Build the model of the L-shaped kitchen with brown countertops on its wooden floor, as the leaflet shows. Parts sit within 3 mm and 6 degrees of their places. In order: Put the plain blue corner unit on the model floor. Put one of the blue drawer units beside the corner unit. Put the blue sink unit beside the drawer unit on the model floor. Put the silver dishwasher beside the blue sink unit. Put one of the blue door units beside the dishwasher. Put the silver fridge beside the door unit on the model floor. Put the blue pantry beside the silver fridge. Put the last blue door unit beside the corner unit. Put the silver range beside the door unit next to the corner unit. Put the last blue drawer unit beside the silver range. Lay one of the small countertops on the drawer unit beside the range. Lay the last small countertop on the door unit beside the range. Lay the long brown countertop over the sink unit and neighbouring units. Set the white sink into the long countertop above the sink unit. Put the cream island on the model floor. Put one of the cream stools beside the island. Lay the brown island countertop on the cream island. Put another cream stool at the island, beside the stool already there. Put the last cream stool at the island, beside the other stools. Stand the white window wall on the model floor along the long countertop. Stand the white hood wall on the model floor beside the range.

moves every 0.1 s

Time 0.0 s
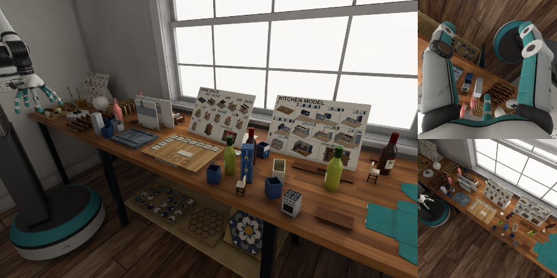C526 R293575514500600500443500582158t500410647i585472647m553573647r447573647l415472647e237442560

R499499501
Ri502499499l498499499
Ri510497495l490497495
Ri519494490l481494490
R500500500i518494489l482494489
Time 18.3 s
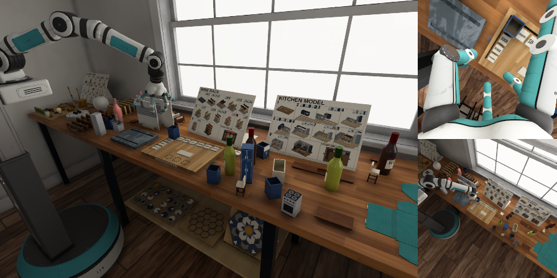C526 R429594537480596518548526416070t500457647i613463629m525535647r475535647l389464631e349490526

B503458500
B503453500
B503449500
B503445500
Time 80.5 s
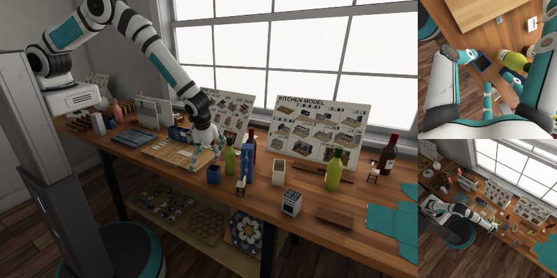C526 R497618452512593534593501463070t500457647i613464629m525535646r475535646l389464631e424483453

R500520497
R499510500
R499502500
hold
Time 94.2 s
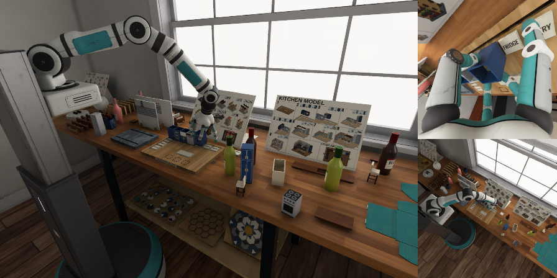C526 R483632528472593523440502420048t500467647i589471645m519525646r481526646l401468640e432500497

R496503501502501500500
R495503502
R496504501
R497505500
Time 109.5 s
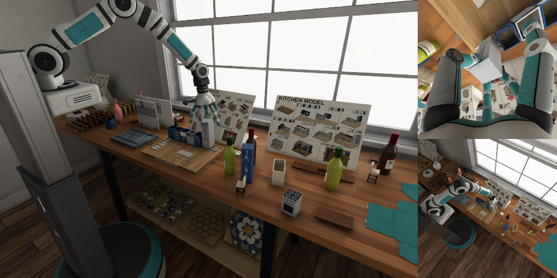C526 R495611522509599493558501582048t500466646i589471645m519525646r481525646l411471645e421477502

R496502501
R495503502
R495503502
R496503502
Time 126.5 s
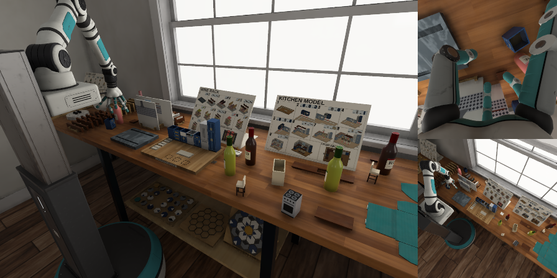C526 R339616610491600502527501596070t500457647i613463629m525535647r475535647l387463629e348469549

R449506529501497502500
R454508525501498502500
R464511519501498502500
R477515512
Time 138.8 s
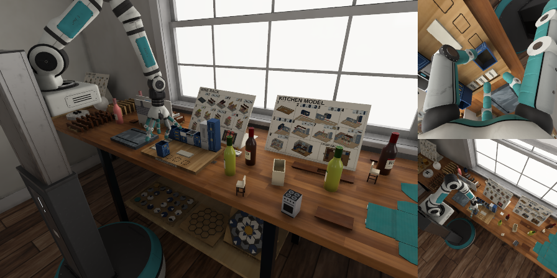C526 R434620509493599490419500559070t500457647i611465631m525535646r475535647l387464629e409461503

R499509499
R499520498
R499525498
R499525499t500502500i502499498m499499500r501499500
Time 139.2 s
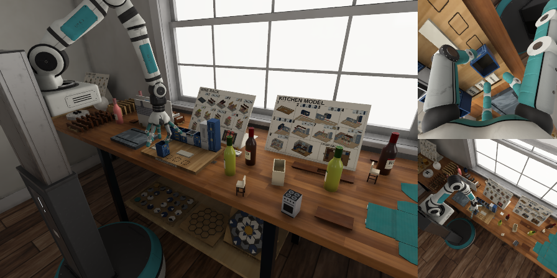C526 R434629508492599490419500559070t500457647i611464631m525535646r475535647l387464629e413467504

R499520499t500505500m497496500r503496500
R499513499t500508500m495493500r505493500
R499506499t500510500m494492500r506492500
Rt500508500m496494500
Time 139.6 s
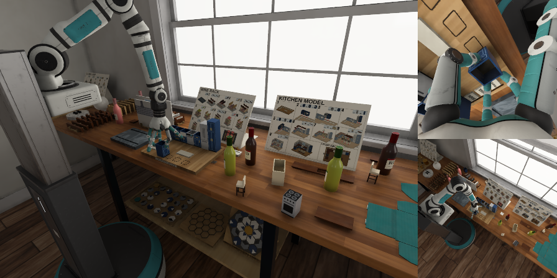C526 R433634508493599490419500559052t500466647i611464631m520528647r480528647l387464629e417472506

R500499500t500504499i501499499m498497499r502497499l501500501
Rt500508496i498500501m496494497r504494497l506502505
Rt500513494i495502504m494491495r506491495
Ri494502505m495491496r506491496l506502505
Rt500513495i494502505m495491497r505491497l506502505
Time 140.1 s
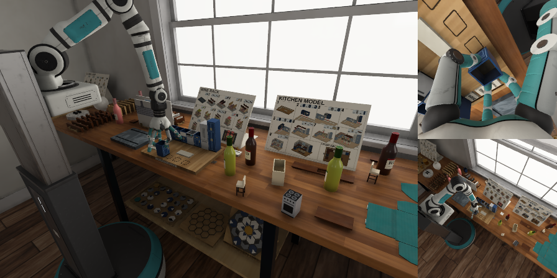C526 R434634508493599490419500559048t500468646i607465634m517527645r482527645l393465634e417472506

Ri494502505m497491497l506502505
R499498499i494502504r503490497l506502504
R499492499i494502504l506502504
R500485500i494502504l507502504
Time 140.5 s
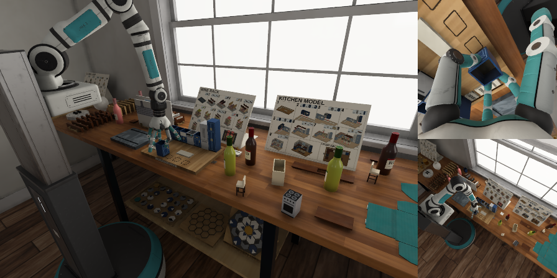C526 R434633508493599490419500559048t500468646i600468640m517526645r482527646l400468639e416471505

R499481502i493502504m498491497l507502504
R499480506r502490497l507502504
R499480513m498490497r502489497l506502503
R499481521i497501502
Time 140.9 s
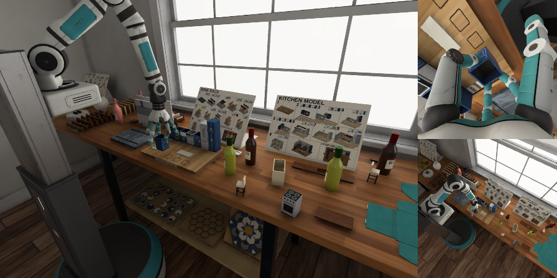C526 R434624511493599490419500559048t500468646i593470643m517526645r482527646l408470644e411465505

R499484532
R499489542500499501500
R499493547
R498495547i501500499m499490497r502489496l501500500
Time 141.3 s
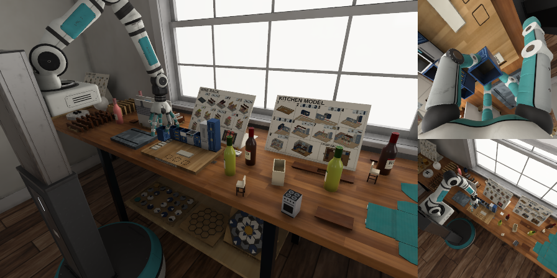C526 R434620528492599489419500558048t500467646i591470645m517526645r482526646l410471645e405463514

R499497541501500500500
R499501533
R499506524i498501501m500490497r501489496
R499509517501499501500
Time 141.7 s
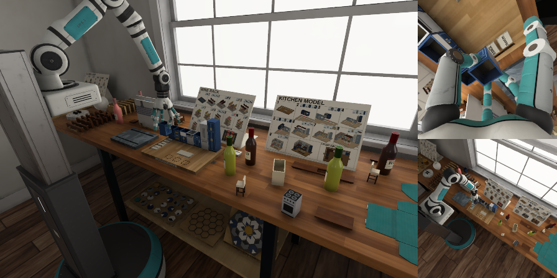C526 R433620544492599490419500558048t500467646i592470644m518526645r482526646l411471645e403467521

R500513511
R500515508501500500500
R500517504
R500517501
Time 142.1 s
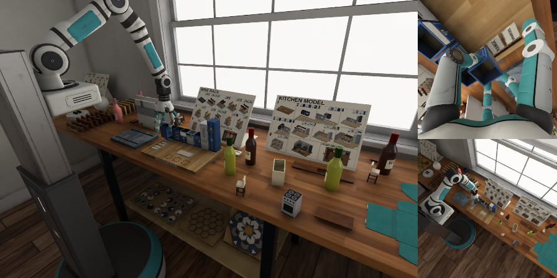C526 R433627548492599490418499558048t500467646i590471645m518526645r482526646l411471645e405473525

R500512499i499500500m500490497r500489496
hold
R500500499
hold
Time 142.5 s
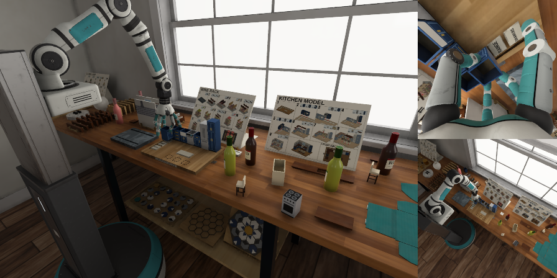C526 R433630548492599491418499558048t500467647i589471645m518526645r482526646l411471645e406475526

Rt500514494m501490497r499489497
hold
hold
R499501500
R499503501499500499500
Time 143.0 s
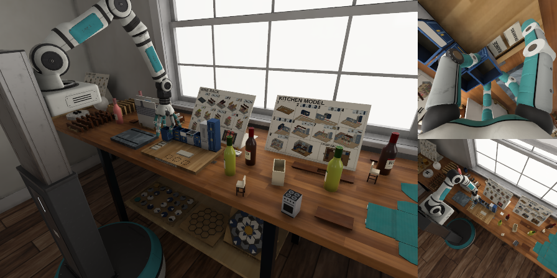C526 R433631548492599490418499558048t500467647i589471645m518525645r481525646l411471645e406475526

R500504502499501499500
R500505502499501499500m502490498r499489497
R500505501
R500504500
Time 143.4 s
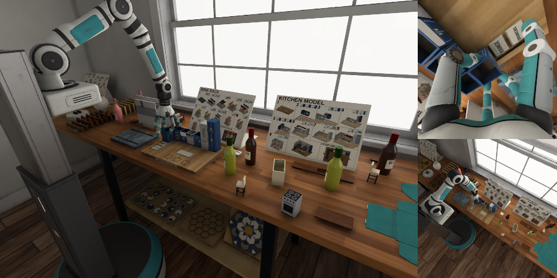C526 R434633549493599489419501559048t500467647i589471645m518525646r481525646l411471645e407478528

R500504499
R499504499
R499502499
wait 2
R500499499t500515494m503490497r498489497
hold
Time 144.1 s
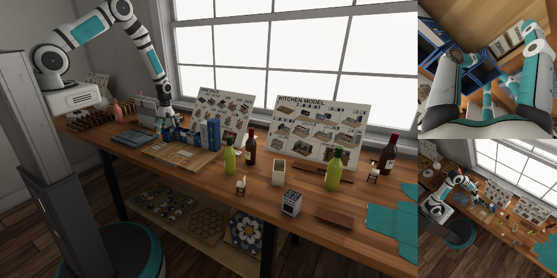C526 R434634549493599489419501559048t500467646i589471645m518525646r481525646l411471645e407479529

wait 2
Rt500511496m500495499r500494499
Rt500503499m501498500r500498500
Rt500499500m501500500r499500500
Rm501500500r499500500
Rt500499500m501500500r499500500
Rm501501500r499501500
Rt500497500i502499499m503503500r497503500l498500499
Rt500496500m504504500r496503500
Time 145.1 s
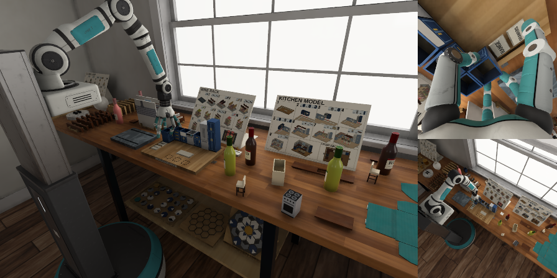C526 R434634549493599489419501559054t500463647i589471645m520528646r480528646l411471645e407479529

Rt500498500i505498497m503503500r498502500l495498498
Ri512496493r499502500l487495493
R499498499t500499500i516495490m501502500r499502500l485495490
R499493499t500498499i515495490m502503500r498503500l486496490
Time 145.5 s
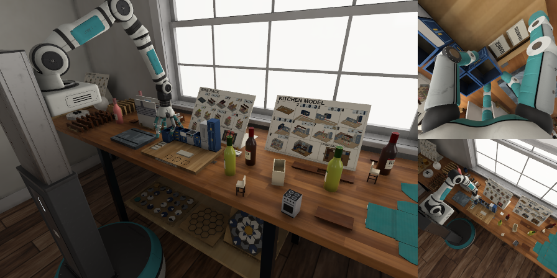C526 R434634549493599489419501559061t500461647i601467639m522531646r477531646l399467638e407479529

R500486498t500498500i510497492l490497492
R501482497500501500500i506498495
R502481496500503499500t500498500i504499496m501502500r499502500l496498497
R504481494499507499500t500498500m501502500r499502500l497499498
